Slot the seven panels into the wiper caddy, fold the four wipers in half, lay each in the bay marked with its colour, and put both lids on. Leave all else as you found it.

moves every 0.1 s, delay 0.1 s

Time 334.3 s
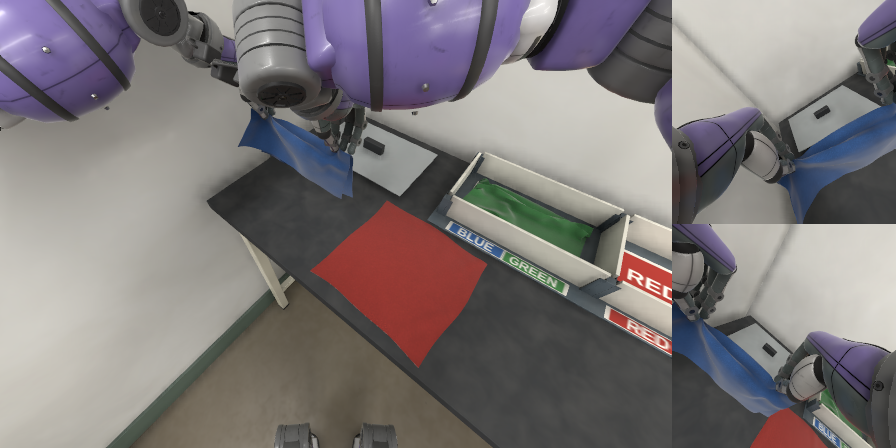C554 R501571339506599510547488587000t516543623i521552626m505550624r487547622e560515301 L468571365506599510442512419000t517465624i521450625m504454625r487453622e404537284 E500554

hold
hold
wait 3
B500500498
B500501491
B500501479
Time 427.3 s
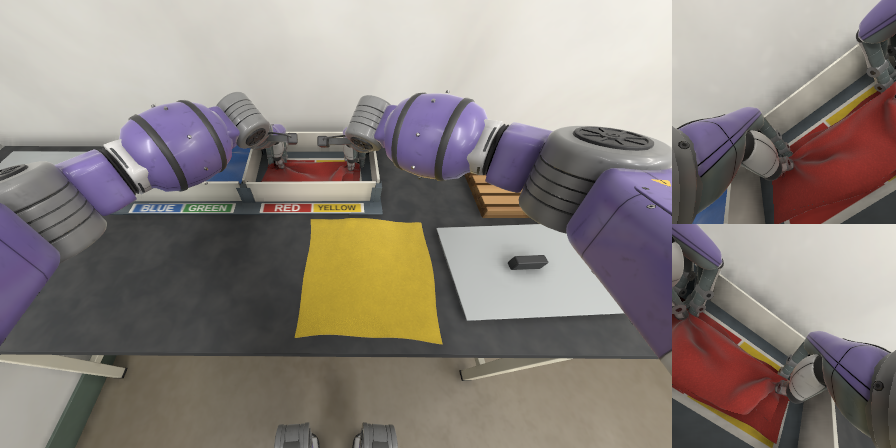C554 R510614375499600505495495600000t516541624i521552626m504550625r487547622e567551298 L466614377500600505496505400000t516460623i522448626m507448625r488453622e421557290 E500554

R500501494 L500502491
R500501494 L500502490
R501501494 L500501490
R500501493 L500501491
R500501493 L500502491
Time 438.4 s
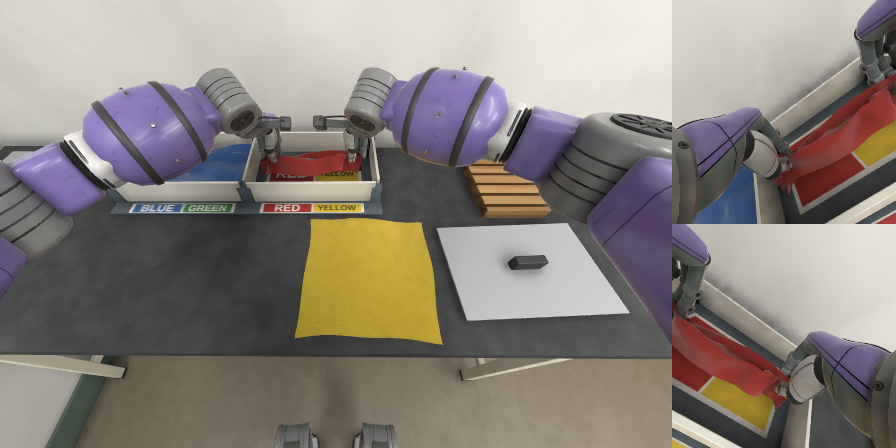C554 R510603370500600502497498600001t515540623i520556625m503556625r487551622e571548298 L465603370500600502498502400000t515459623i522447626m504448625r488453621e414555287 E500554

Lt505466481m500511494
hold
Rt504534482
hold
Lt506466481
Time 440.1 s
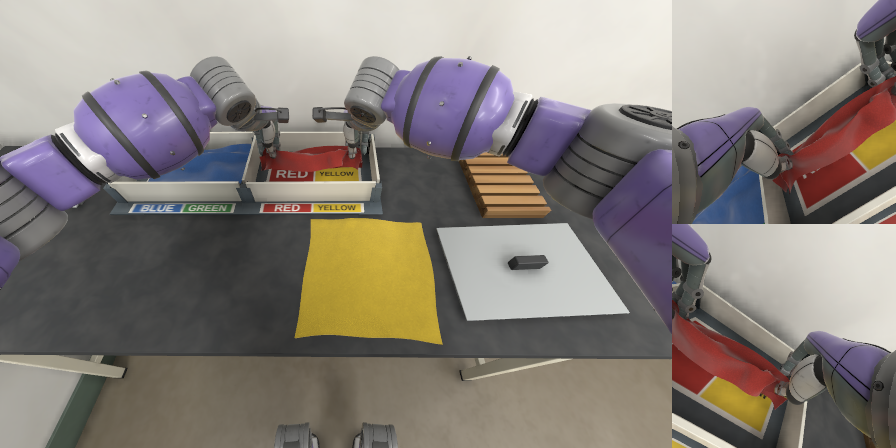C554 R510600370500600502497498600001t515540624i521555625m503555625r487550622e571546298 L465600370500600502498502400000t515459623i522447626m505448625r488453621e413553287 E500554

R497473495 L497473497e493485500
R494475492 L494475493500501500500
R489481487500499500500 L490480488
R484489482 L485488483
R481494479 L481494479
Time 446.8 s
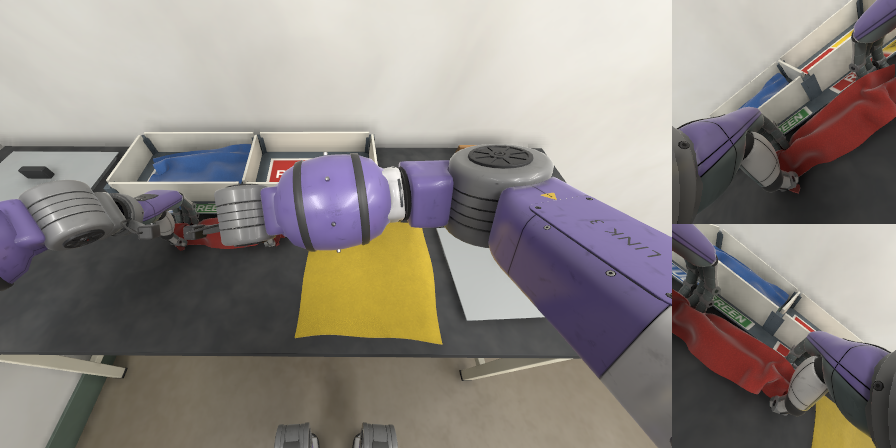C554 R468616325500600502494498600038t515520624i521573625m504573625r488574622e545557298 L422616325500600502495502400038t515479624i521427625m504427625r488427622e379543242 E500554

hold
R500501500 L500501500
R500501500 L500501500
hold
R500501500 L500501500
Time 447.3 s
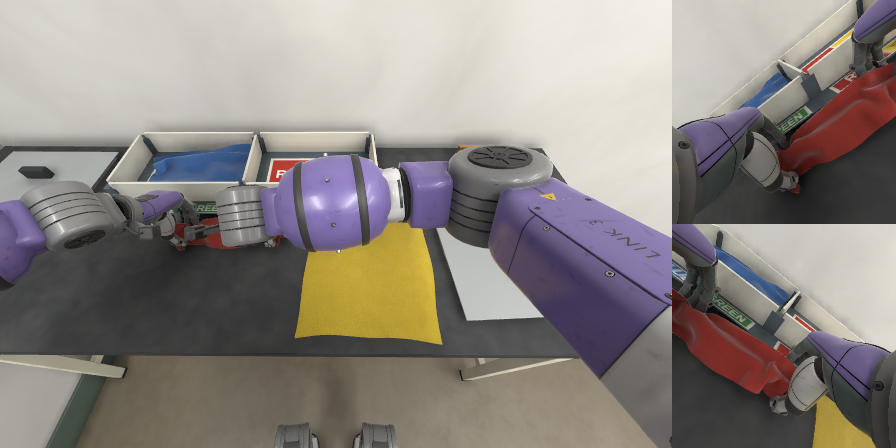C554 R468616325500600502494498600038t515520624i521573625m504573625r488574622e545557298 L422616325500600502495502400038t515479624i521427625m504427625r488427622e379544242 E500554

R500501500
hold
hold
Li500501500
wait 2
R500498500 L500498500
R500495500 L500496499
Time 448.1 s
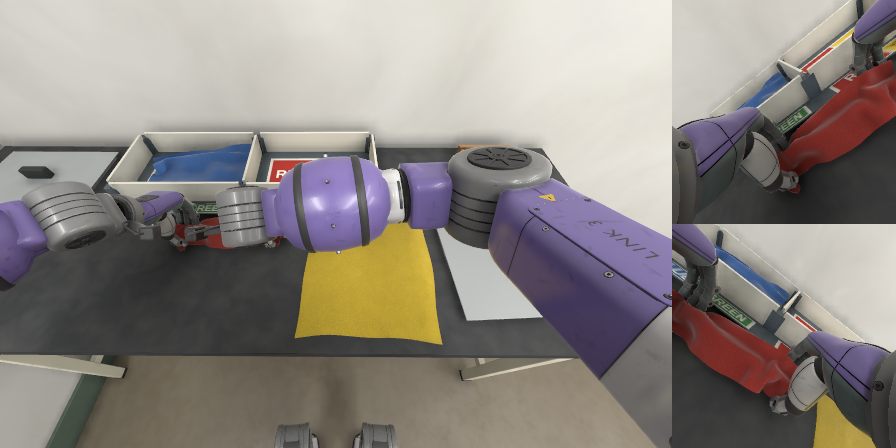C554 R468617325500600502494498600038t515520624i521573625m504573625r488574622e545558298 L422616325500600502495502400038t515479624i521427625m504427625r488427622e379544242 E500554

R500492499 L499492499
R500489499 L499489499
R499486499500501500500 L500485499
R499483499 L500484499500499501500
R499484497 L500484497
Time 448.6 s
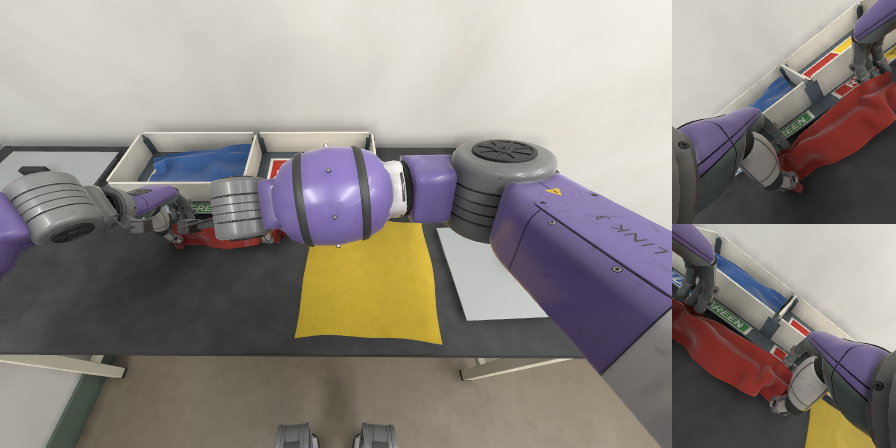C554 R467612325500600502494498600038t515520624i521573625m504573625r488574622e545556298 L422612324500600502495502400037t515479624i521427625m504427625r488427622e378542241 E500554

R500485495 L500486495
R500487491 L500487491
R500489488 L499489489
R500491488e498494502 L499491488
R500493489 L500493489
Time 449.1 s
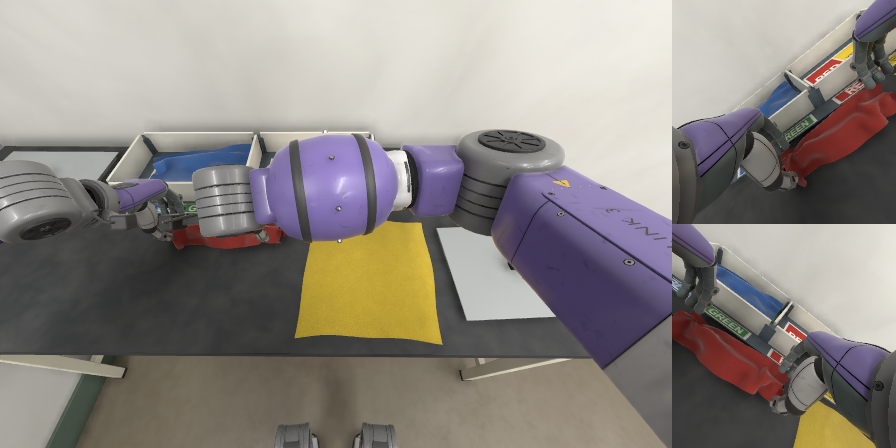C554 R467605321499600502494498600038t515520624i521573625m504573625r488574622e545553299 L422605321499600502496502400037t515479624i521427625m504427625r488427622e377538237 E500554

R500495492 L500495492
R500497494 L500497495
L500499497
hold
R500500500
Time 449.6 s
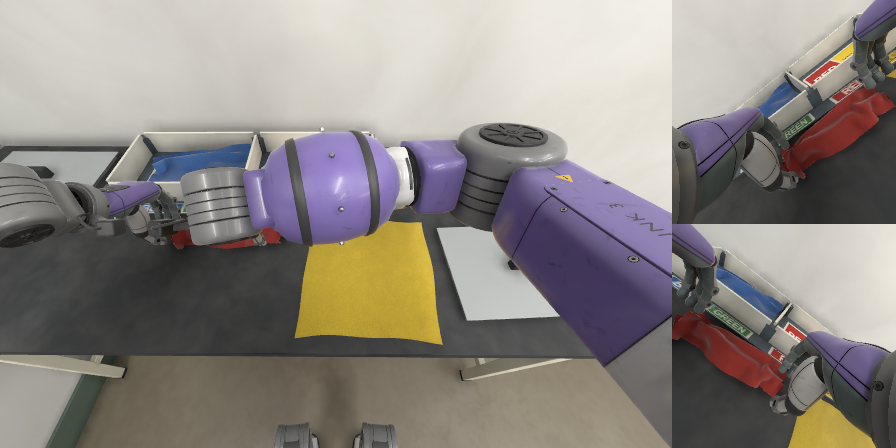C554 R467602317499600502494498600038t515520624i521573625m504573625r488574622e545552300 L422602317499600502496502400037t515479624i521428625m504427625r488427622e376535234 E500554

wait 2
L501500500499500500500
R499502500 L501501500
R499503499499500500500 L502502500499500500500
R499504499498500499500 L503504499498500500500
R500504499497500499500 L504505499497500500500
R500505499 L504505499497501500500
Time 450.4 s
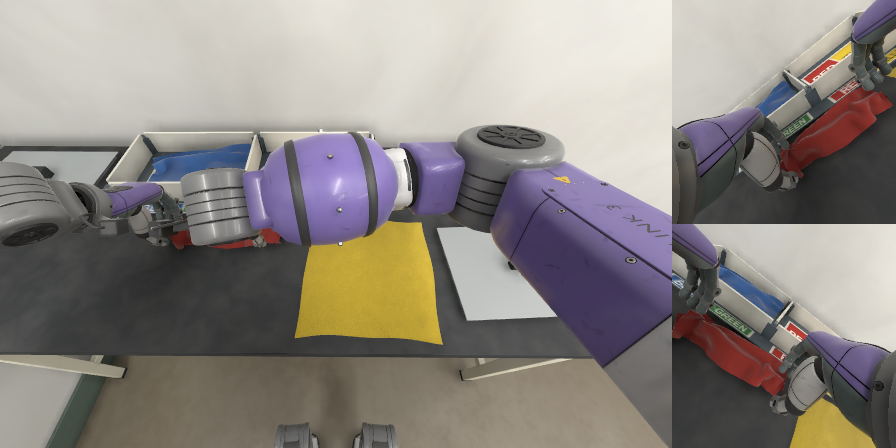C554 R467603317500600501494499600038t515520624i521573625m504573625r488574622e544552300 L423603317500600500496500400037t515479624i521428625m504427625r488427622e376536235 E500554

R500505499498500500500 L504504499
R499504500498501500500 L504504499498500500500
R499504500497501500500 L505505499497500500500
R499505499 L504505500
R500505499498500500500 L504504499498500500500
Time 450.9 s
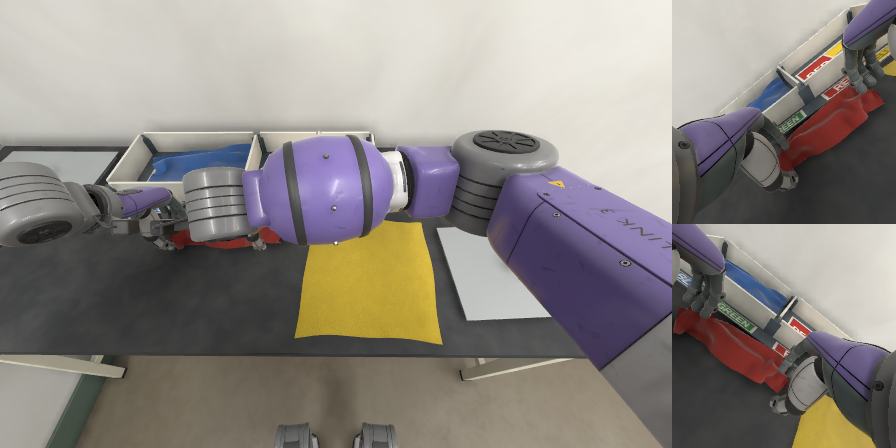C554 R467605316501600496495504600038t515520624i521573625m504573625r488574622e544553299 L425605316500600496495496400037t515479624i521428625m504427625r488427622e377538237 E500554

R500505499498500500500 L504504499498500500500
R500504499497500500500 L504504499497500500500
R499505499 L504505499
R499505499499500500500 L503505499498500500500
R499505499499500500500 L503506499
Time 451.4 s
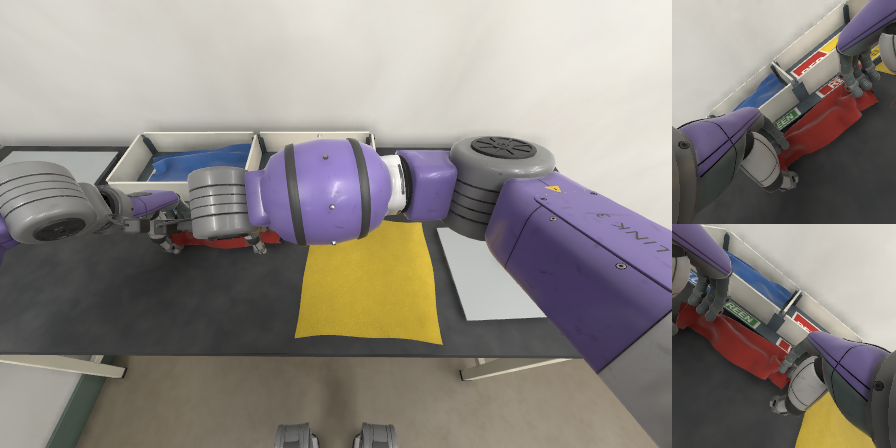C554 R467608316501600492495508600038t515520624i521573625m504573625r488574622e543555299 L427608316499600492496492400037t515479624i521428625m504427625r488427622e378540239 E500554

R500505500499500500500 L502506500499500500500
R500506500499500500500 L501506500499500500500
R500506500 L501506500
R500506500 L500506500
R500506500 L500506500
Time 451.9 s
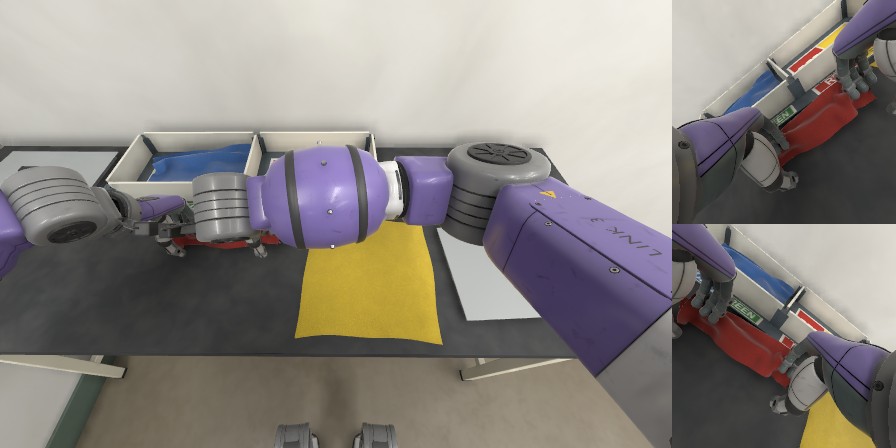C554 R466611315501600491495509599038t515520624i521573625m504573625r488574622e543557298 L428611315500599490495490401037t515479624i521428625m504427625r488427622e378542241 E500554

R500506500 L500506500
R500506500 L501506500
R500506499 L500506500
R500506499 L500506500
R500505500 L500505500
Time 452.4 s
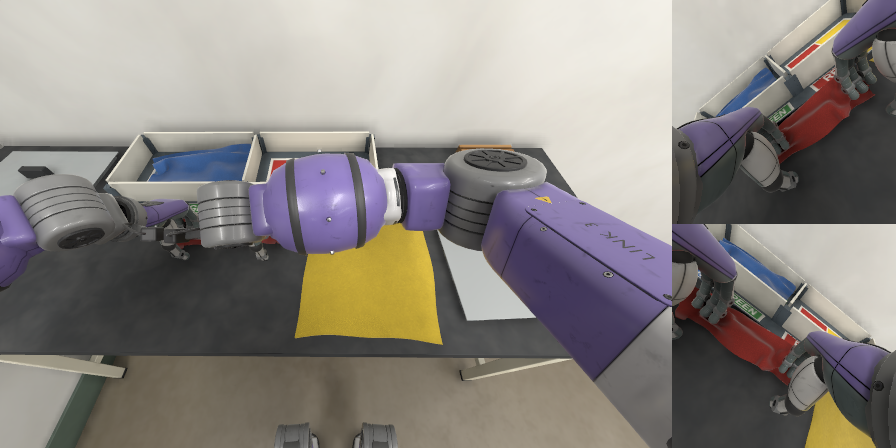C554 R466613315501600491495509599038t515520624i521573625m504573625r488574622e543558297 L428613316500599490495490401037t515479624i521428625m504427625r488427622e378543241 E500554

L500503500i500499500m500499500
hold
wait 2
R500501500 L500501500
R500502500 Lm499498501
R500502500
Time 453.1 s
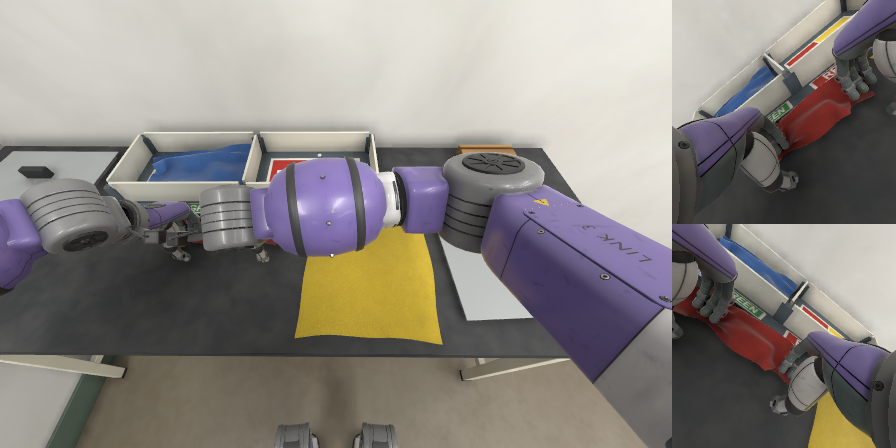C554 R466615315501600491495509599038t515520624i521573625m504573625r488574622e543559297 L428615316500599490495490401038t515480624i521427625m504428625r488427622e379543242 E500554

R500502500 L500501500
R500502500 L500502500
R500502500 Lr499499499
R500502498 L499501498
R500502496 L499501496m501499500
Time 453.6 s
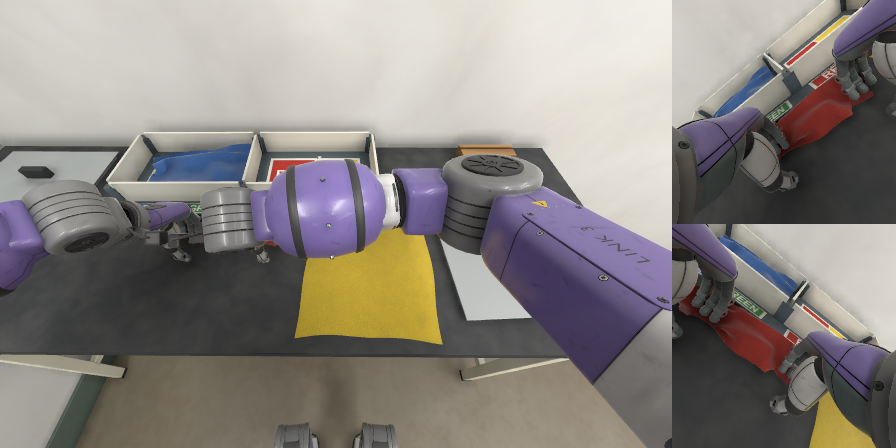C554 R466616315501600491495509599038t515520624i521573625m504573625r488574622e543559297 L428615315499600490495490401038t515480624i521427625m503427625r488427621e379544242 E500554

R501501493 L499501494
R501501492i500499500 L500501493r500500501
R501501492 L500501492
R500501493499500500500 L499501492r501500501
R501500493 L499500493m500501500
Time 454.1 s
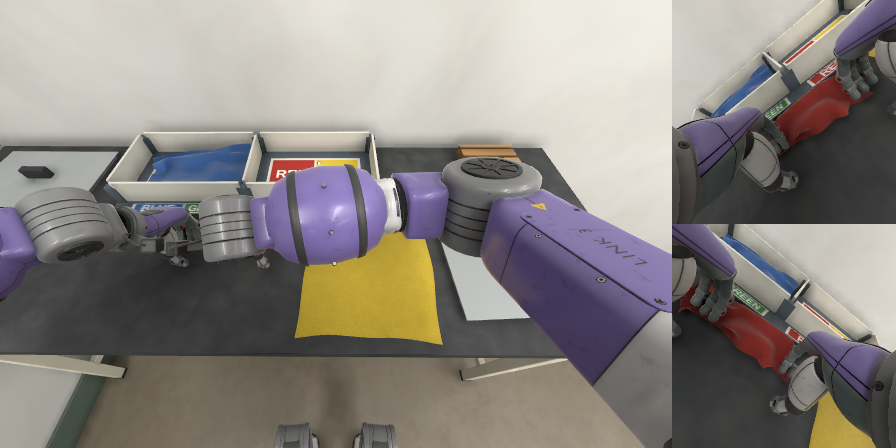C554 R467616312501600491495509599038t515520624i521573625m504573625r488574622e543560297 L428615312500599490495490401039t515480624i521427625m504426625r487426621e378542240 E500554

R501500492 L499500493
R501501492 L500501493
R500502493 L499501492
R500502494 L499500494
hold
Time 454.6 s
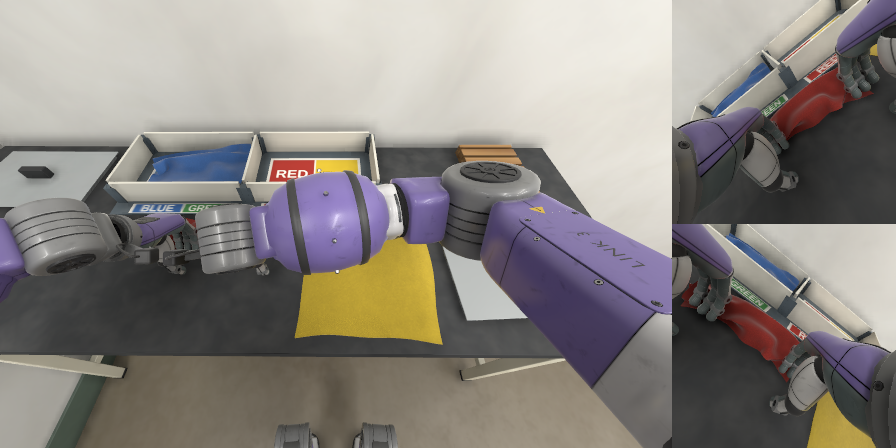C554 R467616309501600490495510599038t515520624i521574626m504573625r488574622e543561296 L427616309500599490496490401038t515480624i521427625m504427625r488426622e377540237 E500554

hold
hold
Ri500496499
hold
Ri500496499 L500499500
Ri500497500 L500497501
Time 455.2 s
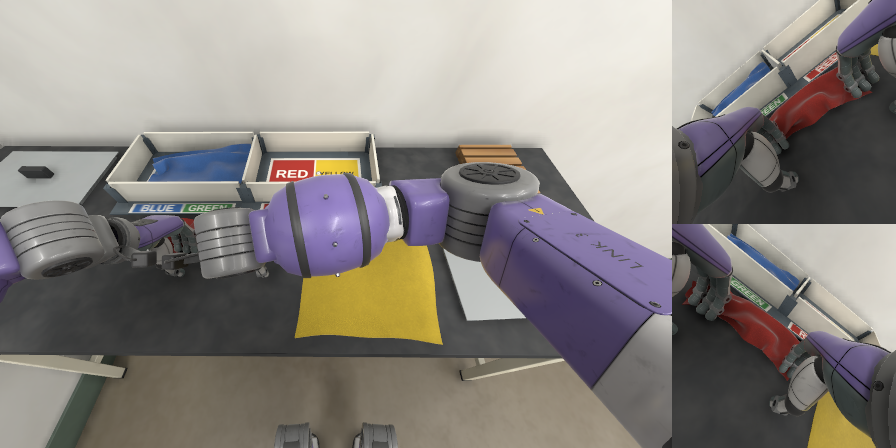C554 R467616308500600491495509599038t515520624i521573625m504573625r488574622e543562296 L427616308500599490495490401038t515480624i521427625m504427625r488426622e377540236 E500554

L500495501
L500494502500501500500
L500495502
L500495503
L500495503
